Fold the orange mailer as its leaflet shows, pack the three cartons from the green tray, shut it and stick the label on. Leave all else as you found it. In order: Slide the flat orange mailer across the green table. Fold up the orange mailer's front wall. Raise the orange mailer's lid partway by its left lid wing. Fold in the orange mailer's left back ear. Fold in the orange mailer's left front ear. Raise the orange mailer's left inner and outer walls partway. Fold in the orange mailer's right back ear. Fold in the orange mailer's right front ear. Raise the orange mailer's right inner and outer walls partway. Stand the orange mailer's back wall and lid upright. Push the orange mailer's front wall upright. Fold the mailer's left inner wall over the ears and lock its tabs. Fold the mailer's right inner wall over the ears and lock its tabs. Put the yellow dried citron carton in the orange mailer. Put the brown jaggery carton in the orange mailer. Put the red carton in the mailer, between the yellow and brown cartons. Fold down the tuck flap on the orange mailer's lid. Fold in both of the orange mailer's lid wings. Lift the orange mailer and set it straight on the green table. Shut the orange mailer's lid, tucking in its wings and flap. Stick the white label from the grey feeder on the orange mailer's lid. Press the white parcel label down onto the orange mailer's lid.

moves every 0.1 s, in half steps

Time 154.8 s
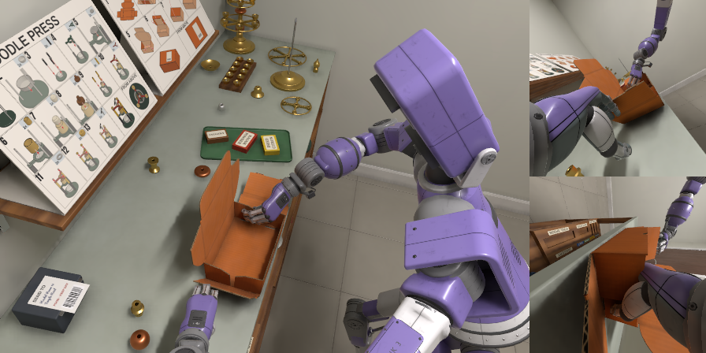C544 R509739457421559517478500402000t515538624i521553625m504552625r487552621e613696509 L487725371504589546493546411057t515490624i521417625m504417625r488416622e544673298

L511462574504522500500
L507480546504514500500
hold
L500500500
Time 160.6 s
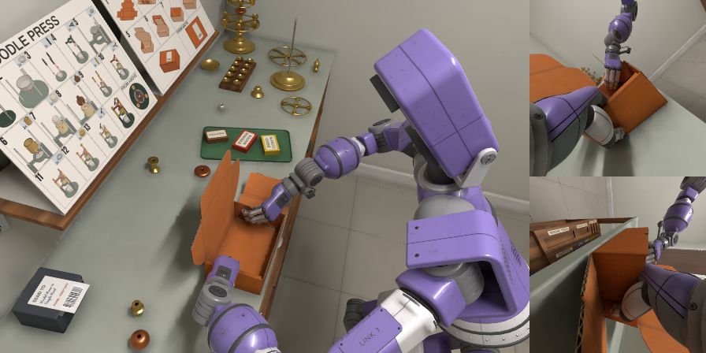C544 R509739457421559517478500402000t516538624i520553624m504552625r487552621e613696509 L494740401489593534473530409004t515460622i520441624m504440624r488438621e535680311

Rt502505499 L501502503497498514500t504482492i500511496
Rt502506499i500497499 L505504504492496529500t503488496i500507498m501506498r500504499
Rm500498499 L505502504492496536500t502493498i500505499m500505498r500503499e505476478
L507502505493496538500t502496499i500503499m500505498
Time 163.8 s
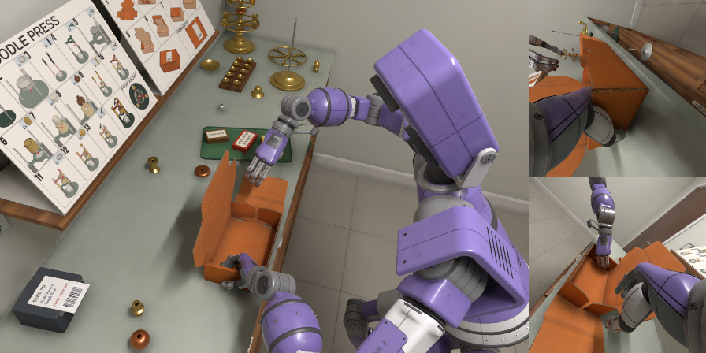C544 R516709470474596492459482411052t515513625i521581626m504581625r487581622e605678518 L494742402428569504485491401008t515463623i521440625m504440625r487440622e546691307

R524500579480508479500t500499500i501500500r501500500
R530524586486510486500t500498500i500501500m500501500r500502500
R533540589493512491500e543484511
R532544591495512491500r500502500e537484509
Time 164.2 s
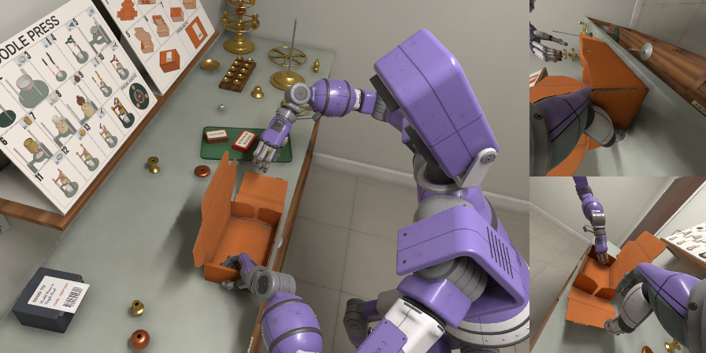C544 R522712488484597483450477416055t515511625i521582626m504582625r487583622e612674520 L494742402428569504485491401008t514463623i521440625m505440624r487440622e546691307

R530554581497508492500e525494503
R524566568498506495500
R515556543500504496500
R505524515501502498500
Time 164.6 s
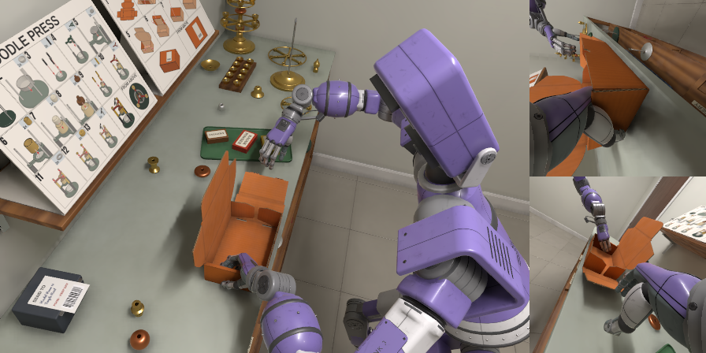C544 R528724503487597481445477420056t515511625i521582626m504583625r487583622e616675520 L494742402428569504485491401008t514463623i521440625m505440624r487440622e546691307

hold
hold
hold
hold
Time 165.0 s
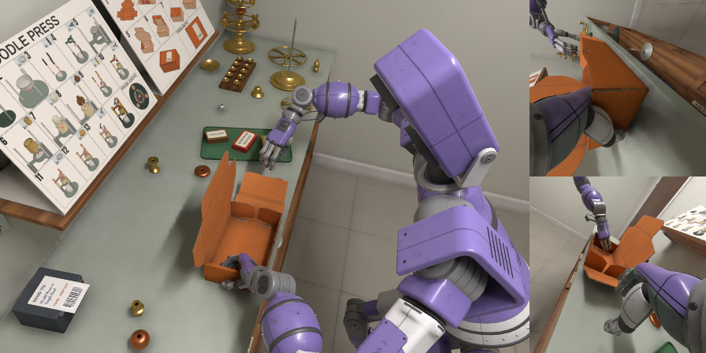C544 R528725503487597482445477420056t515511625i521582626m504583625r487583622e616675520 L494742402428569504485491401008t514463623i521440625m505440624r487440622e546691307

R488522504501498498500
R475544507503496497500
R471552508506494496500
R472546506505494498500 Lm499501500r500501499
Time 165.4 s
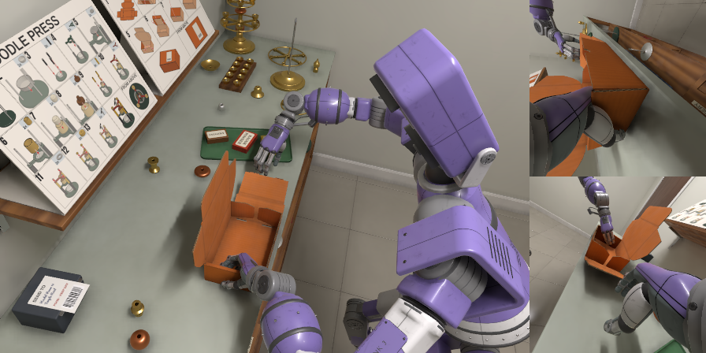C544 R523734504489598484447481417057t515511625i521582626m504583625r487583622e610680518 L494742402428569504485491401008t514463623i521440625m505440624r487440622e546691307

R480526490497496501500
R488502471489496506500 Lr500501500
R486478460480492511500
R482462454474486516500
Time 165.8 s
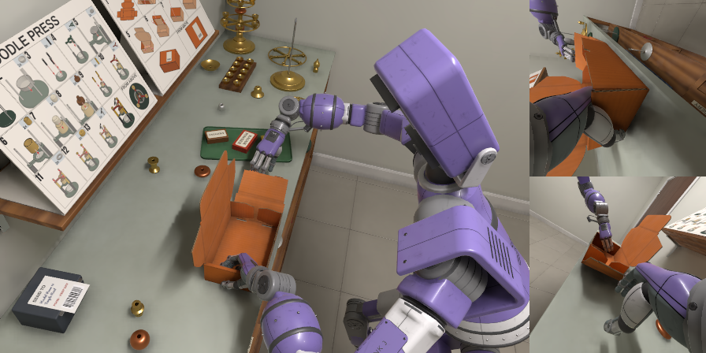C544 R520732498485595472453468417056t515511625i521582626m503582625r487583622e606684515 L494742402428569504486491401008t514463623i521440625m504440625r487440622e546691307

R480458449475484514500m501501500
R480458442476484512500
R476458436484482508500e470506490
R477464435490482503500e465500490
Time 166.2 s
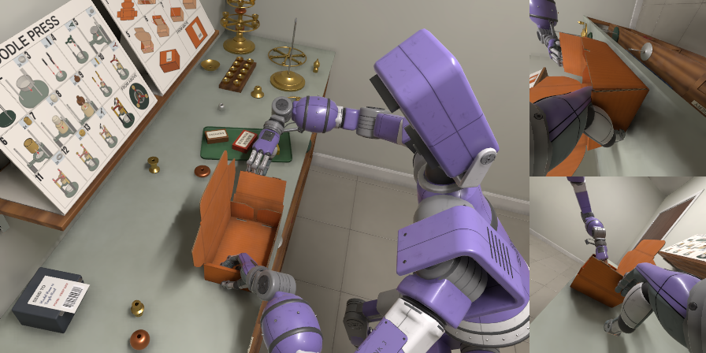C544 R515722484482588457467453418057t515511625i521582626m504583625r487583622e600687513 L494742402428569504486491401008t514463623i521440625m504440625r487440622e546691307

R484480459496490500500
R494494487
Rm499500500
hold
R498502499
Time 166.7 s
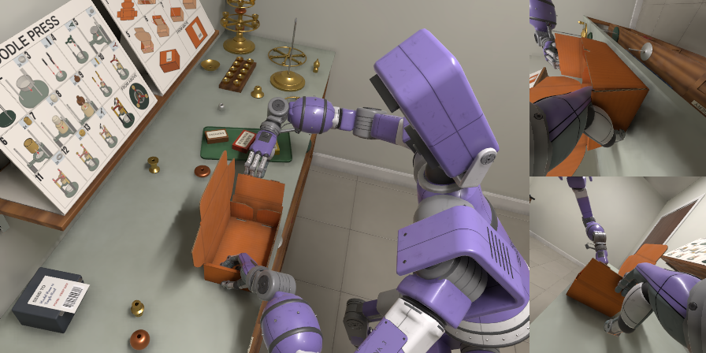C544 R514721480483588455470452418057t515511625i521582626m504583625r487583622e598687512 L494742402428569504486491401008t514463623i521440625m504440625r487441622e546691307

hold
R492498482498496499500
R483496450497488501500m501500500
R476496430497486501500
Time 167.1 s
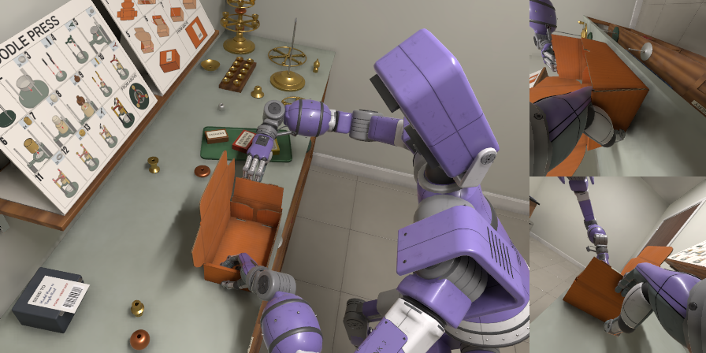C544 R512720473486587453475451417057t515511625i521582626m504582625r487583622e595688510 L494742402428569504486491401008t514463623i521440625m504440625r487441622e546691307

R475498427497488501500
R478508431502492501500
R482520432509496499500
R485534442514502502500t500498500i500504500m500502500r500502500e489508489
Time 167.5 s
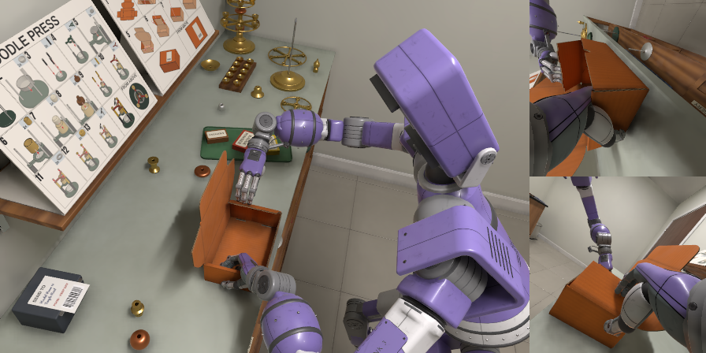C544 R508723458488589455479454414055t515511625i521579625m504582625r487583622e588691505 L494742402428569504486491401008t514463623i521441625m504440625r487441622e546691307

R490546455516506509500i501507500
R496546468517508511500t500501500i501503500m500499500r500499500
R498532484520506508500
R499518497523502503500t500502500i500498500r500498500
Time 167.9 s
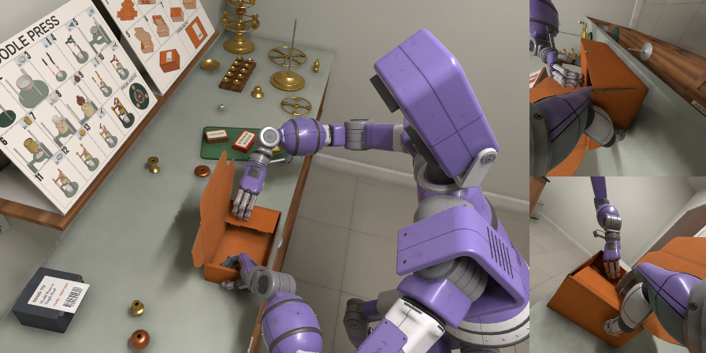C544 R507730453481593469477465409057t515511625i522583625m504582625r487583622e590693504 L494742402428569504486491401008t514463623i521441625m504440625r487441622e546691307

R500514500522502500500i499498500m499499501
R500514500518502503500i499500500m499500500r500496500
R500514500513502505500t500507500i500496500m500498500r500495500
R500512500511502504500i500496500
